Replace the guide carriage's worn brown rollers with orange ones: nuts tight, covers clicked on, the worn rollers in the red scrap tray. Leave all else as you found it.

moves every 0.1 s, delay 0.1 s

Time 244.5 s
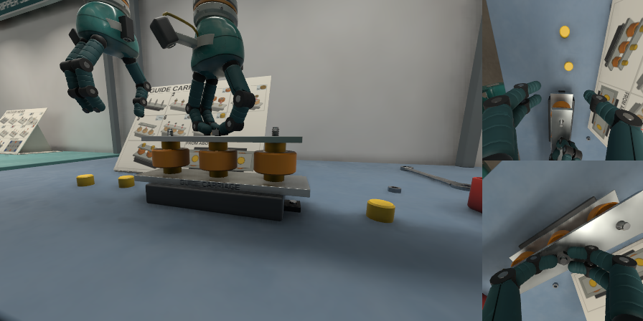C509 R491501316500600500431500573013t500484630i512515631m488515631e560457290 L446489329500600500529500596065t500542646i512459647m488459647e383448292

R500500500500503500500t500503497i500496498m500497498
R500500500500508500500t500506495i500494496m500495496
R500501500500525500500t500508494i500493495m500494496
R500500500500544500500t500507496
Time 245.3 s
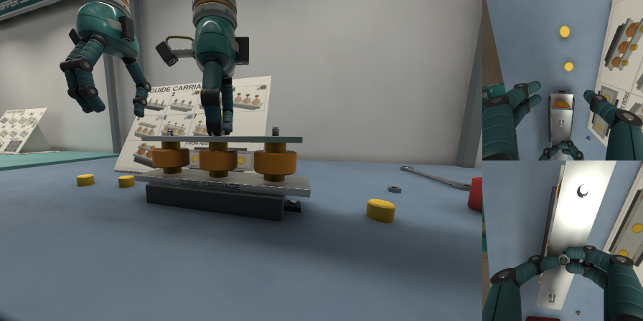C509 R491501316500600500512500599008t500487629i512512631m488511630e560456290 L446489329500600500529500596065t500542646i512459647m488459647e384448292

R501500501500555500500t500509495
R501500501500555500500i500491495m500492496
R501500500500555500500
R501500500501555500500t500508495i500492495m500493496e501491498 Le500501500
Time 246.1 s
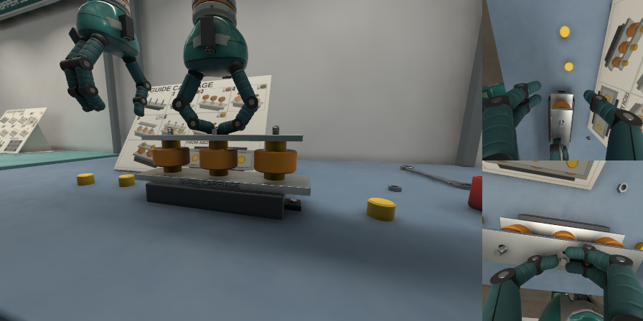C509 R491501316500600500598500479008t500486629i512511631m488511630e560450289 L446489329500600500529500596065t500542646i512459647m488459647e384448292

R502501500501555500500
R502500500500555499500
R502501500500555499500
R502501500501555500500
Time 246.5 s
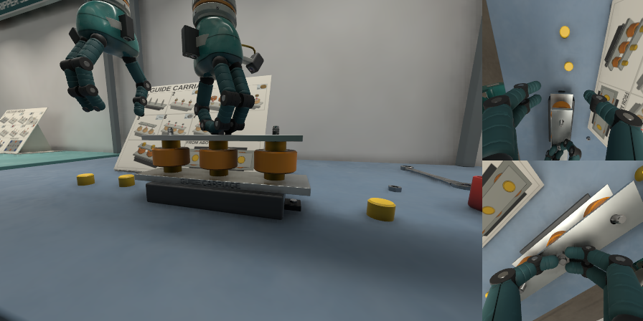C509 R491501316500600500551499414008t500486629i512511631m488511630e560448288 L446489329500600500529500596065t500542646i512459647m488459647e384448292

R502501500501555500500e501488496
R502501500500553500500
R502501500500547500500
R502501500500539500500
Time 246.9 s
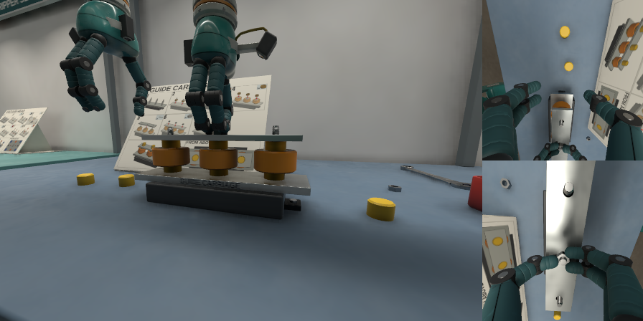C509 R491501316500600500474500404008t500486629i512511631m488511630e560443286 L446489329500600500529500596065t500542646i512459647m488459647e384448292

R502501499500533499500
R501501499500531499500
R501501499500529500500m500491495
R500501500501526500500
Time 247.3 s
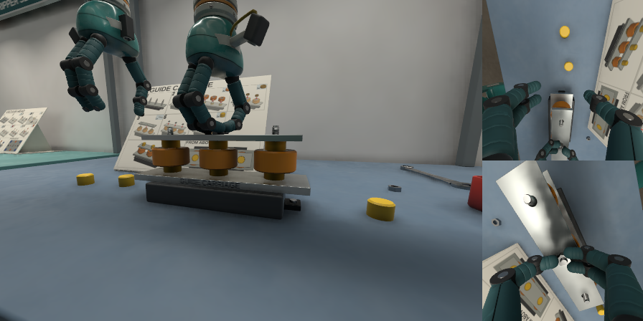C509 R492501316500600500434500424008t500486629i512510630m488513631e559441285 L446489329500600500529500596065t500542646i512459647m488459647e384448292

R500502500500516500500i500497498m500489494
R500502501500506500500
Rt500508496i500499500m500489493
hold
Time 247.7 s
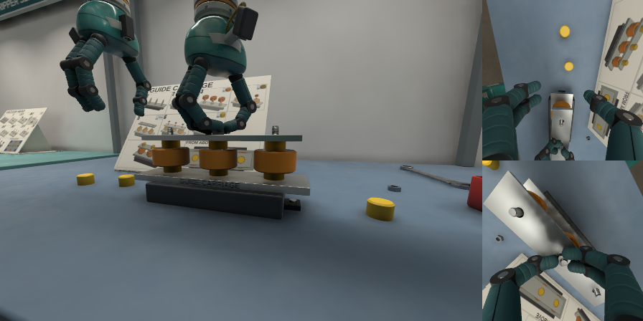C509 R492500316500600500418500443008t500486629i512507628m488514632e559439285 L446489329500600500529500596065t500542646i512459647m488459647e384448292

Rt500506497i500500501m500491495
R500501501500498500500t500502499i500500501m500497498
R500501500500496500500t500499500i500501500m500501500
R500501500500496500500t500497500i500502500m500502500
R500501500499493500500t500496500i500504500m500504500
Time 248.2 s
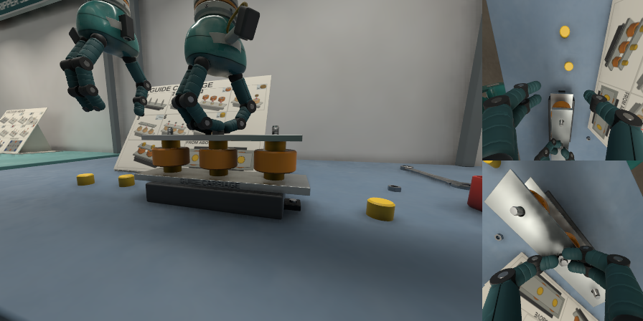C509 R492500316500600500419500441008t500486629i512507628m488514631e560439285 L446489329500600500529500596065t500542646i512459647m488459647e384448292

R500501500499476500500t500495500i500505500m500505500
R499500501500459500500i500510502
R499500501500452500500m500503499
R500500500500451500500i500506502
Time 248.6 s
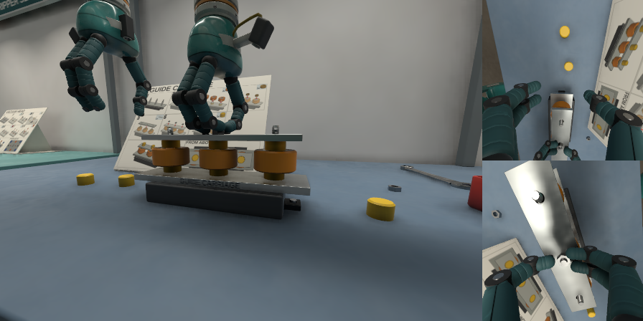C509 R492500316500600500452500413019t500481629i512514629m488519631e560441286 L446489329500600500529500596065t500542646i512459647m488459647e384448292

R500500500499450500500m500500499
R499500500499453500500t500500501m500499500
R500501500500471500500
R500500500
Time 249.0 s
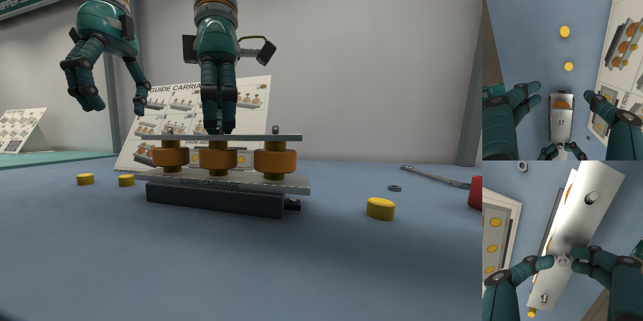C509 R491501316500600500519500402021t500480629i512518630m488519630e560445287 L446489329500600500529500596065t500542646i512459647m488459647e384448292

hold
hold
R500500500500485500500t500505500i500496501m500495500
R499500500500470500500
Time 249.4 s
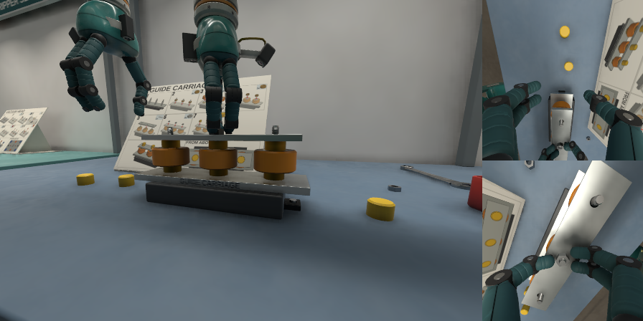C509 R492501316500600500525500403021t500480630i512518630m488519631e560446287 L446489329500600500529500596065t500542646i512459647m488459647e384448292

R499501500500465500500t500505500i500495500m500495500
R499501500500468500500t500499500i500495500m500495500
R500501499500480500500i500499500m500499500
R500500499500494500500t500503497i500497498m500497498
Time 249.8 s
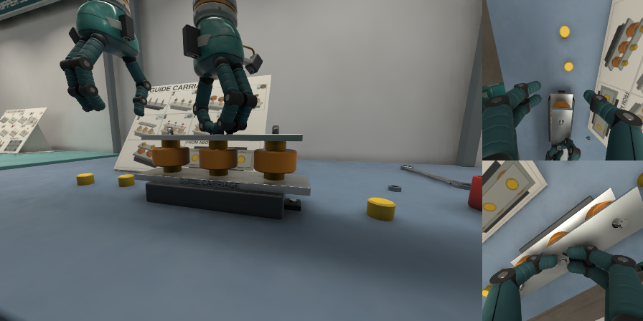C509 R491501316500600500567500425012t500484630i512513631m488513631e560448288 L446489329500600500529500596065t500542646i512459647m488459647e384448292

R500500500500501500500t500509494i500494496m500494496
R500500501500504500500t500515491i500490494m500490494
R501500500500509500500
R501500500500514500500t500513493i500490495m500489495
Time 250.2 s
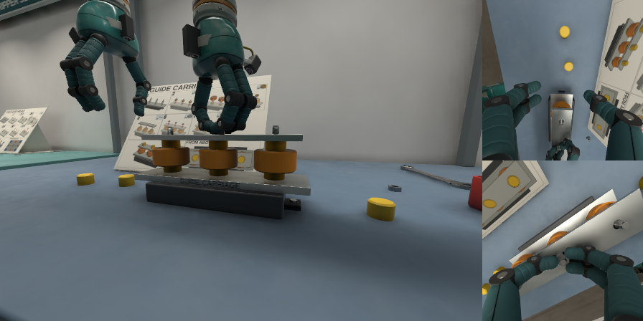C509 R491501316500600500565500424008t500486628i512511629m488511629e560448288 L446489329500600500529500596065t500542646i512459647m488459647e384448292

R501500500500521500500
R501500500500526500500
R501501500500529500500t500512493i500491495e499492498
R501501499500529500500i500493495m500489494
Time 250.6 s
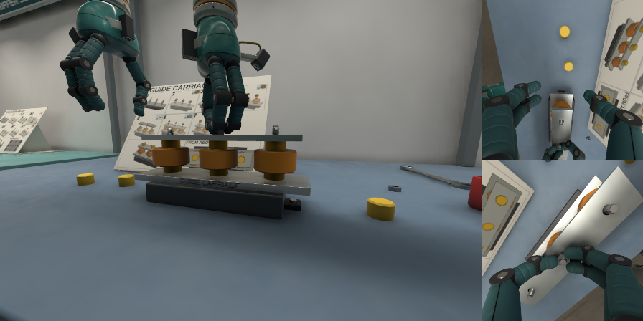C509 R491501316500600500542500409008t500486629i512510630m488512630e560447288 L446489329500600500529500596065t500542646i512459647m488459647e384448292

R501501499500529499500t500511494i500494496m500490495
R500501499500527499500t500510494i500496497
R500501499500517500500t500510495i500499501m500489494
Rt500509495i500501502
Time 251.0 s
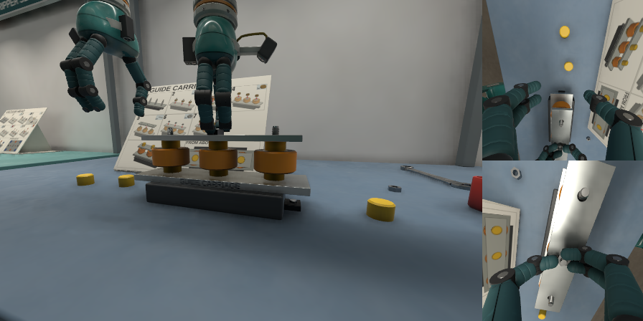C509 R492501316500600500498500400007t500486629i512506627m488514631e560444287 L446489329500600500529500596065t500542646i512459647m488459647e384448292

Ri500502502
Rt500508495i500503502
Rt500506497i500502502m500491495
R500501499500498500500t500502499i500501501m500497499
R500501499500496500500t500499500i500501500m500501500
R500501499500496500500t500498500i500502500m500502500
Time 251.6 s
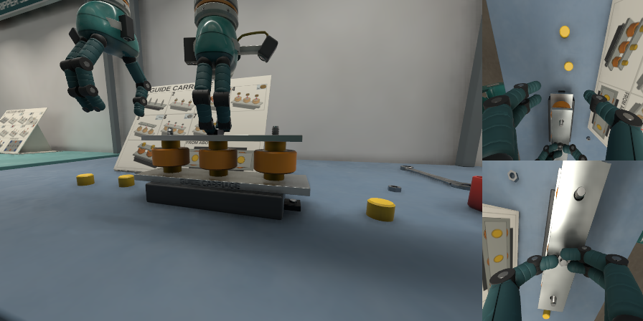C509 R492500316500600500496500400007t500486629i512505627m488514631e560444287 L446489329500600500529500596065t500542646i512459647m488459647e384448292

R500501499500495500500t500496500i500504500m500504500
R500501500500493500500t500495500i500505500m500505500
R500500500500492500500t500495501i500510502
R499500500500494500500i500509503m500503500
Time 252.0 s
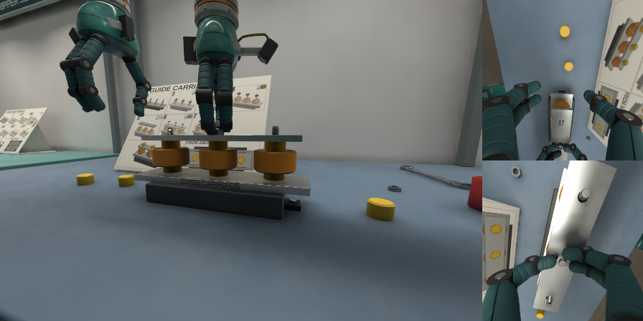C509 R492501316500600500504500400013t500482629i512508627m488516631e560445287 L446489329500600500529500596065t500542646i512459647m488459647e384448292

Rt500499500
Rt500501500i500504502m500500499
hold
Lt500501500
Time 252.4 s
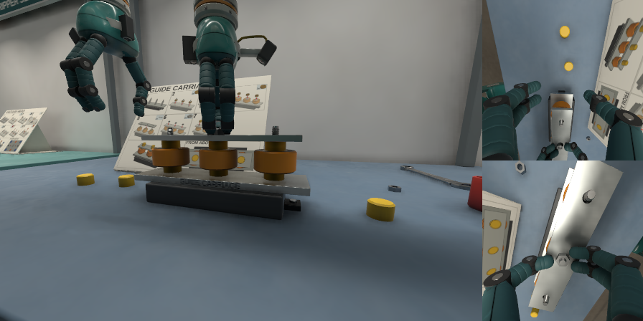C509 R491501316500600500510500400021t500479629i512517630m488519631e560445287 L446489329500600500529500596065t500542646i512459647m488459647e384448292

Lt500505501i500495501m500495501
Lt500514503i500484502m500485502
Ri500501500 Lt500523502i500476501m500476501
Lt500526500i500476500m500476500
Li500483499
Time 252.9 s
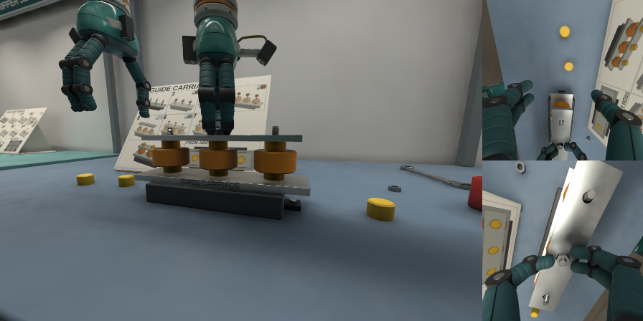C509 R491501316500600500510500400021t500480630i512518630m488518630e560445287 L446489329500600500529500596091t500554648i512446649m488446649e384448292

Lt500510498i500488498m500488498
Lt500507498
Lt500504499
Rt500496500i500504500m500504500 Lt500497499i500503499m500503499
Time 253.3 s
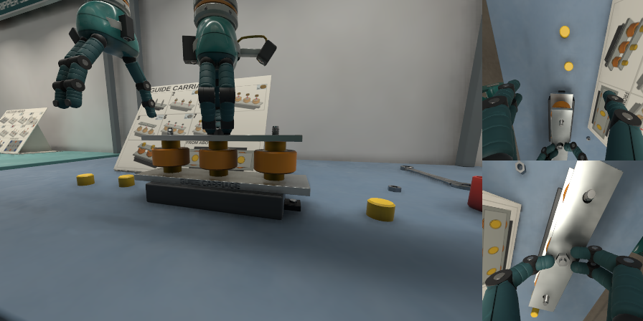C509 R491501316500600500510500400021t500480630i512518630m488518630e560445287 L446489329500600500529500596126t500574646i512427647m488427647e384448292

R500499500m500505500 Lt500488500i500512500m500511500
Rt500496500i500504500 Lm500511500
R500499500 Lt500490499i500511499m500511499
R500498500 L502500500t500493499i500510499m500511499
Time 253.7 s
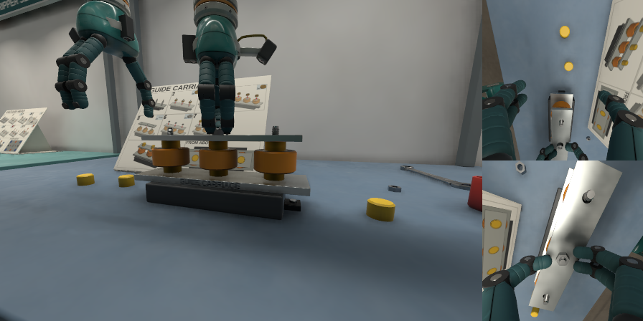C509 R491500316500600500510500400029t500477630i512522630m488523630e560445287 L446489329500600500529500596110t500564646i512437647m488437647e384448292

R500493500 L509499501500499500500t500494500i500511500m500511500
R502486501 L519498502t500494500i500512500m500512500
R513479502500502500500 L532496504499498500500t500494500i500513498m500513497
R526477503499504499500 L542495505499497500500t500493500i500512495m500512494
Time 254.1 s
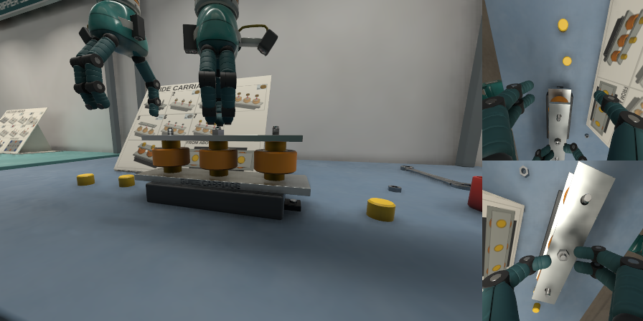C509 R492496316500600500509500400030t500476630i512523630m488523630e560443286 L452488330500600500528500596089t500557646i512450647m488450646e386448295

R539486505498504500500 L547495505499496500500t500492500i500513489m500513488
R548499506498503500500 L549494505499496500500t500491500i500513486m500513487
R551508506499502500500 L550494506500496500500t500491497i500511489m500511490
R551512506499502500500 L550494506500496500500t500491493i500510494m500510495e544493521
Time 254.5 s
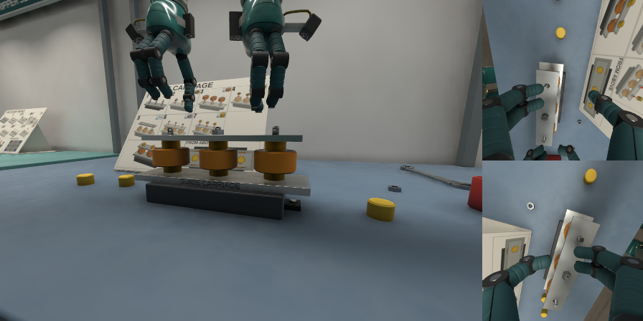C509 R510492319500600498504498400030t500476630i512523630m488523630e573441284 L472486332499600498522502597063t500548646i512468635m488468634e402447308

R551514506499503500500 L549494505499496500500t500490489i500508498m500508498
R550514506499503499500 L549494505499497500500t500488486
R550514507499503499500 L549495506499497500500t500489490
R551514507499503500500 L550495506500496500500t500491494e548487505
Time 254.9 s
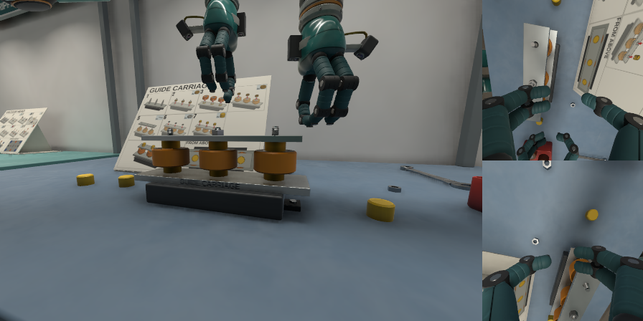C509 R530497321500600497501497400030t500476630i512523630m488523630e590446279 L491484334499600497518503598043t500536635i512476631m488476631e423445316

R550514506499503500500 L550498505500496499500t500494498e546486501
R550515505499502500500 L549501505500496499500t500495500e545493500
R548519506499502500500 L545513505499495500500
R544524506499503500500 L539525505499495500500
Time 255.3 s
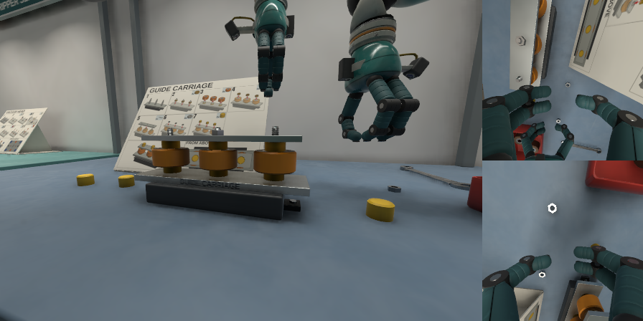C509 R552504324500600496497496400030t500476630i512523630m488523630e604450272 L513483336499600496512504599032t500526629i512477631m488477631e444441318

R537532505498504499500 L528537504499495499500t500499500
R527535504499503499500 L517545503500495499500
R515531502500502500500 L507549502500496500500
R506523501500502500500e502507500 L502549500499496500500
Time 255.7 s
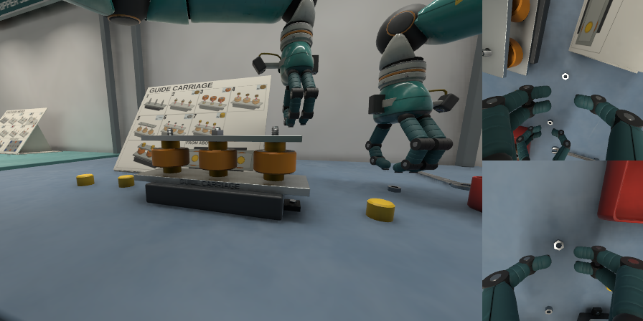C509 R569518326500600493491493401030t500476630i512523630m488523630e611457268 L527501338499600494503506600030t500524630i512477631m488477631e456448319

R501512500 L500547500499496499500
R499503500 L499543501500497499500
L499533501500498500500
L500523500500498500500
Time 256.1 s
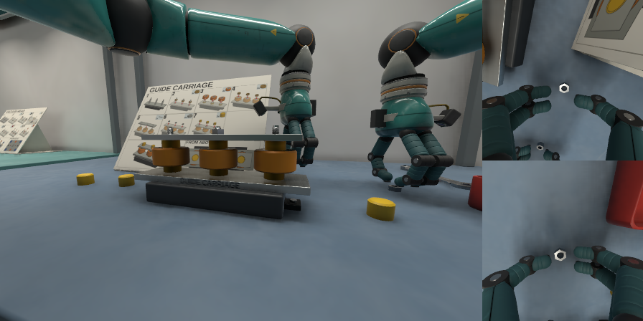C509 R570523326500600493490493401030t500476630i512523630m488523630e612459268 L527520338500600493498507600030t500524630i512477631m488477631e455458322

L500512499
hold
L500500500
hold
Rt500503500i500497500m500497500 L500500501t500497500i500503500m500503500
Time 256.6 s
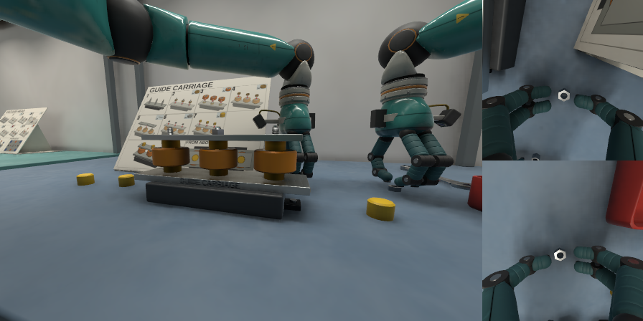C509 R570523326500600493490493401030t500476630i512523630m488523630e612459268 L527524338500600493497507600030t500524630i512477631m488477631e455461322

R501502502500498500500t500504499i500498500m500498500 L500501502t500497499i500503499m500503499
R502503503500496500500t500503500i500497500m500497500 L500502503500499500500t500497500i500503500m500503500
R502504503t500503499i500499499 L500504503t500497499i500503499m500503499
R501505502500498500500t500500501i500499500 L500505502t500499500i500501500m500501500
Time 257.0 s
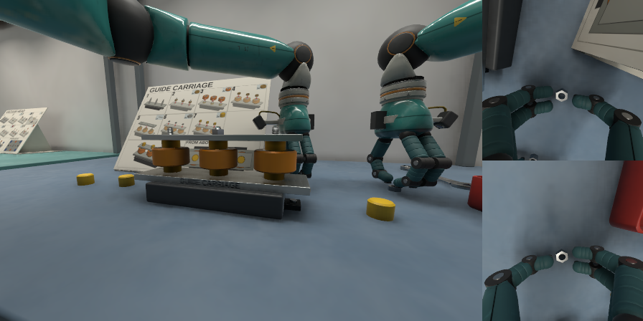C509 R570524327500600493493493400024t500479629i512521630m488521630e611459268 L527525339500600493496507600024t500521629i512480631m488480630e455462322

R500506501t500501499i500498499m500498499 L500505500t500498499i500503499m500502499
R500506500t500499501i500500501m500500501 L500505500t500501500i500499500m500499500
R500506500t500499500 L500505500m500499501
R500506500m500501501 L500505500t500501501m500499501
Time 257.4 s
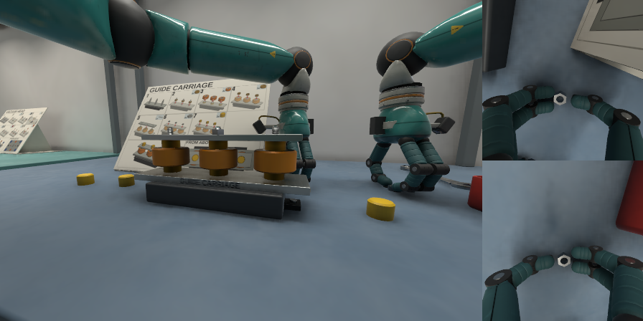C509 R571526327500600493495493400022t500480629i512520630m488520630e611461269 L527527339500600493496507600022t500520629i512481630m488481630e455463322

R500500500 L500499500t500501501
R500499499t500498502 L500499500
Rt500498502 Lt500501501
hold
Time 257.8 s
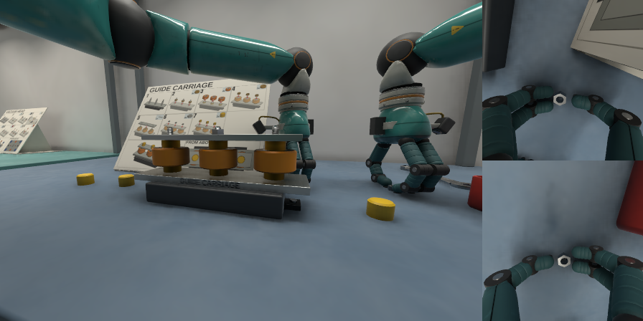C509 R570526327500600494495494400024t500479629i512520631m488520631e611461268 L527527339500600493496507600024t500521629i512480630m488480631e455463322

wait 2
L500501500
L499503500
L499505500499499500500
R500500500 L500500500500500500500
Lt500501502
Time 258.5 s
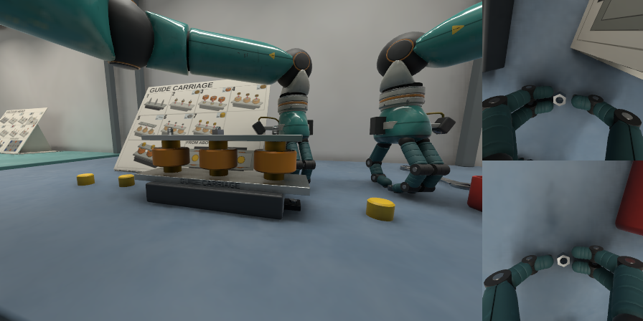C509 R570526327500600494495494400024t500479629i512520631m488520631e611461269 L527528339500600493495507600023t500520628i512480630m488480631e455463323

hold
Rt500499501
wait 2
Rt500502501i500497500m500497500 Lt500498500i500502500m500503500
Rt500505500i500495500m500495500 L500501500499500500500t500495500i500505500m500505500
Ri500495500m500495500 Lm500505500
Rt500504500i500495500m500495500 Li500505500m500505500
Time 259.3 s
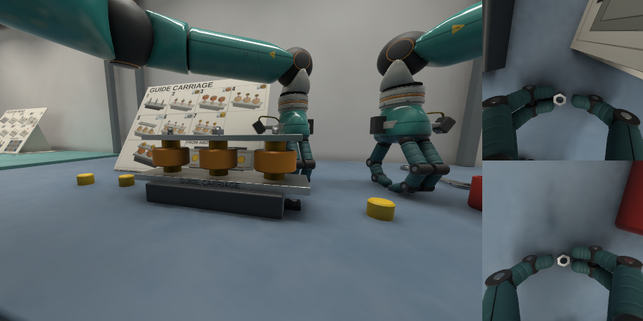C509 R571526327500600494495494400021t500480630i512518631m488518631e611461268 L527527339500600493496507600021t500519629i512481630m488482631e455463322

Rt500503500i500495500m500495500 Lt500497500i500505500m500505500
Rt500503500i500495500m500495500 Li500505500m500505500
Rt500503500i500495500m500494500 Lt500497500i500505500m500505500
R500501500t500498499i500495499m500500499 Lt500502500i500499500m500505500
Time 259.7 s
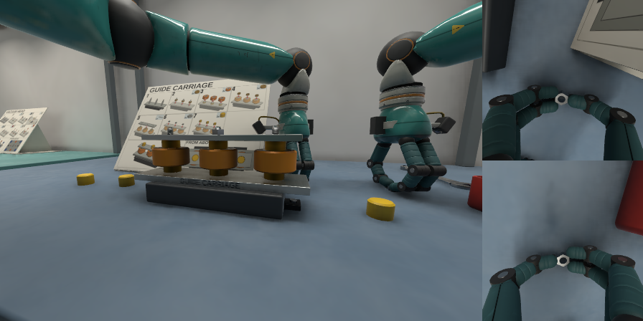C509 R571526327500600493495493400012t500484630i512513631m488514631e611461268 L527527339500600493496507600012t500515629i512486630m488487631e455463322

R500502500i500495500 L500501500i500499500m500505500
Ri500495500 Lm500506499
Rt500501500i500498500m500499500 L500502501t500499500m500501499
R500502500t500503500i500500499m500497500 Lt500497499i500502499m500501498
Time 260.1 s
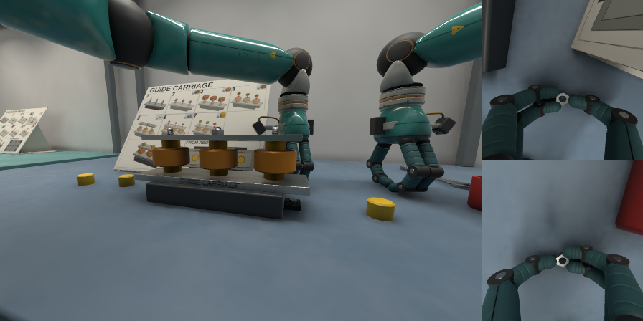C509 R570526327500600493495493400010t500483629i512508631m488513630e611461269 L527527339500600493496507600010t500517629i512487631m488492631e455463323

Rt500505499i500499498m500496499 L500502500t500496499i500503499
Rt500504499 Lm500502499
Ri500497498 Li500503499
R500502500i500497499m500496498 L500502500
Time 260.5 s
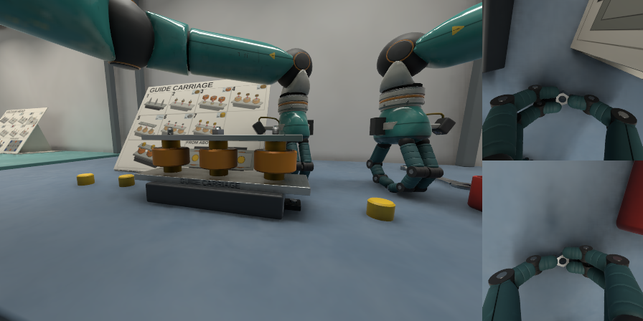C509 R570526327500600494495494400008t500485629i512508630m488512631e611461268 L527528339500600493496507600008t500515628i512487630m488491630e455463322

hold
hold
hold
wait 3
R500498500 L500498500
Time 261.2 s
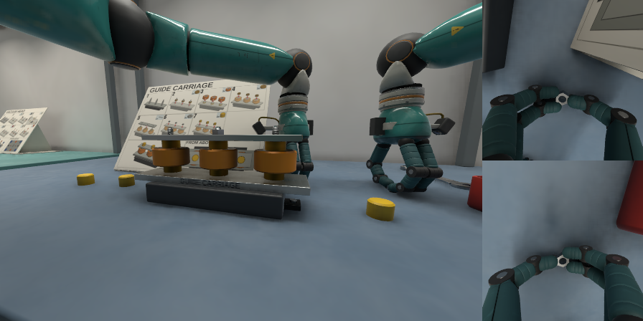C509 R570526327500600494495494400008t500485629i512508631m488512631e611461269 L527528339500600493496507600008t500515628i512487630m488492631e455463323

R500495500500499500500 L500493500500499500500
R500491500500491500500i500498499 L500485500500497500500t500498500
R499489499500482500500i500499499m500497498 L500477499500495500500t500499500m500501499
R496486499500472500500t500502499 L500466500500492500500
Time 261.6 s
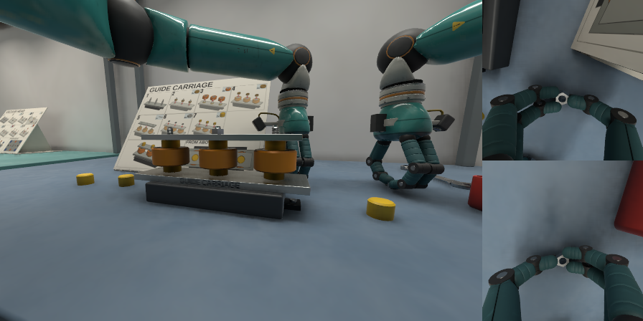C509 R570524327500600494500494400008t500485629i512508631m488512631e611460268 L526524339500600493494507600008t500515629i512487631m488491631e455462322

R493484498500464500500 L500457500500490500500
R488482497500460500500 L499452500500488500500
R484482496499458500500t500503499m500496498 L498451499500487500500
R480482494499458500500i500498499 L493452497500486500500
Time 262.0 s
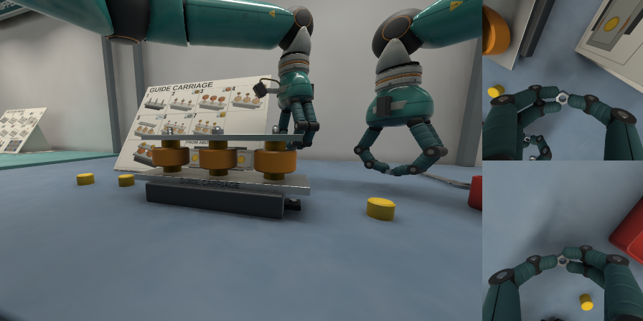C509 R567517326503600495548494413008t500485629i512508631m488512631e610458269 L526507339501600493479507598009t500515629i512487631m488491631e454453321

R476482493500458500500e492490505 L486455495500485500500
R471483492500458500500e490490507 L475464492499484500500
R467483491499458501500 L466476490499483500500
R467486490499458501500 L458490488500484501500
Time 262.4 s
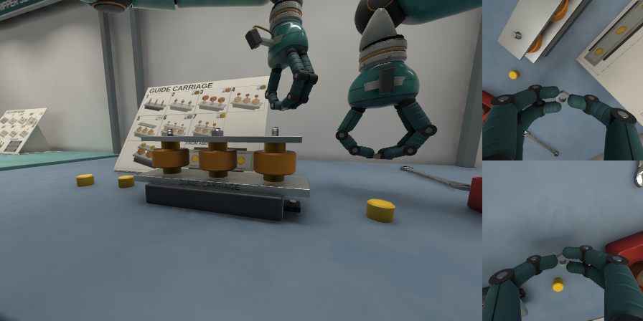C509 R559511324506600497587493452008t500485629i512508631m488512631e606455271 L522490337503600494461506592009t500515629i512487631m488491631e448443318

R469487491500458500500 L454498486500485501500
R471488491500458500500 L453505485499486500500
R472488492499458500500e487494507 L453508486499488500500t500498499i500503498
R472488492499458500500e486493507 L453510486499488500500t500497499
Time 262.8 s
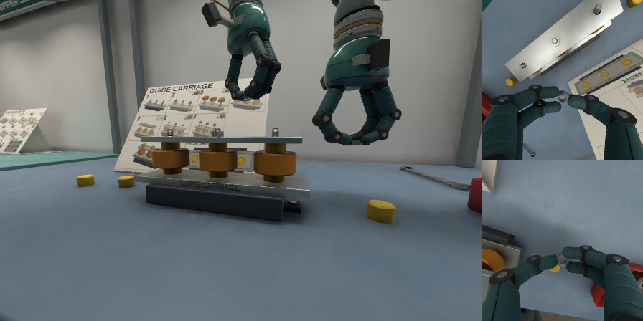C509 R545505319507600501599493514008t500485629i512508631m488512631e600453275 L504486332504600495440506580009t500515629i512487631m488491631e427442316

R471488492499458501500 L454509486500488500500i500504498m500502500
R472488492500458501500 L456508486500488501500
R472489492500459500500 L459508487499489501500t500497499
R472489492500459500500 L468507490499492500500m500503499e471501481
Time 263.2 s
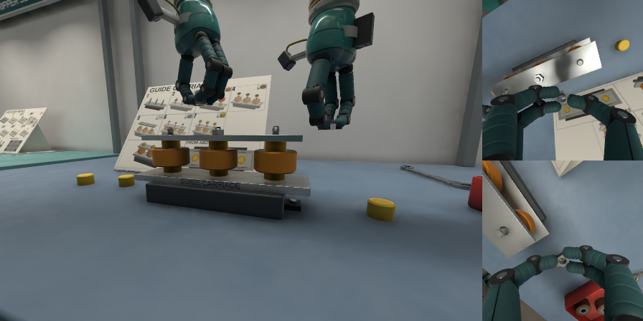C509 R531498316504600505565494576008t500485629i512508631m488512631e594451279 L481490325505600496425506565008t500515629i512488630m488491631e406443309

R472488492499458501500 L479504494499495500500e480498485
R474489492499460500500 L490502497t500498500i500503499m500502499e491499493
R476490493500463500500 L497501499500499501500e498501499
R481493495500471500500 Lt500498499
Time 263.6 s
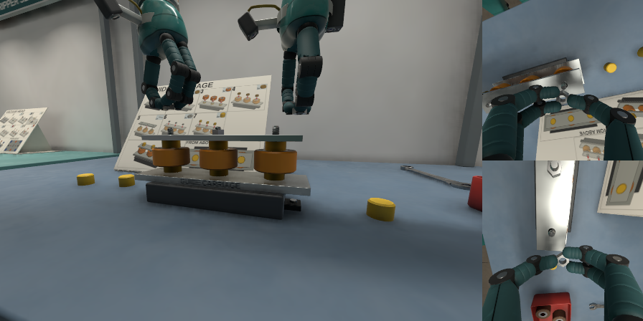C509 R520494312501600506516494599008t500485629i512508631m488512631e586450282 L471492322506600496419507559008t500515629i512488630m488491632e397443302

R486494496500480501500
R493497498500489501500i500499500
Rt500502499
hold
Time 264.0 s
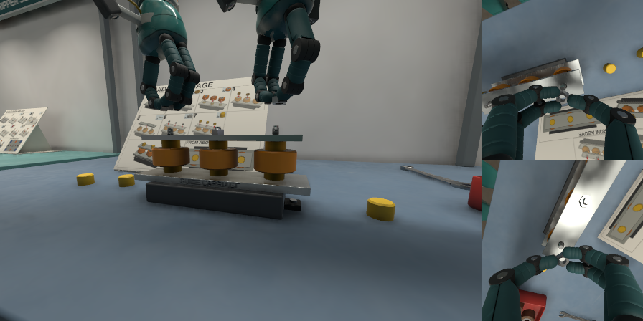C509 R512490310498600506476493597008t500485629i512508631m488512631e582450284 L471492322505600496419506558008t500515629i512488631m488491632e397444303

R500500500
L500500500500500499500
R499502500 L500502501498500498500
R499505499501500500500 L500504501497500498500
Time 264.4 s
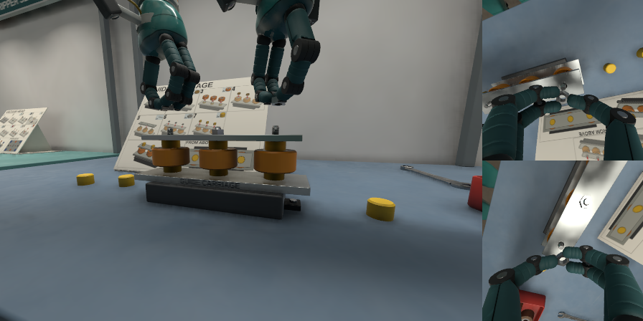C509 R512491310498600506476493597008t500485629i512508631m488512631e582450284 L471492322505600496419507558008t500515629i512488631m488491632e396444303

R499506499502500500500 L501505501497500498500
R499505500502500500500 L501506500497500497500
R499505500 L500506500497500498500
R499506500501500500500 L500505501498500499500
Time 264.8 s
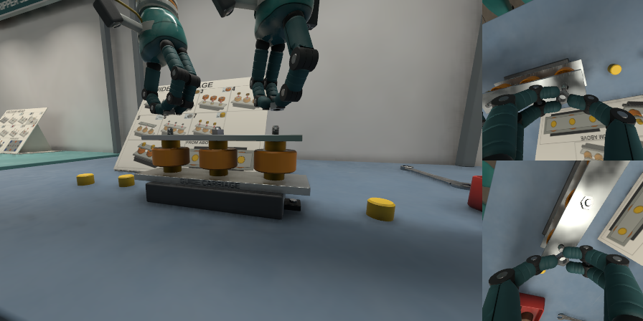C509 R511493310498600508476491597008t500485629i512508631m488512631e582451284 L471494322509599491419512558008t500515629i512488631m488491632e395445302

R500506500 L501505501
R500506500 L500506500
R500506500 L500506499
R500506500 L500506500
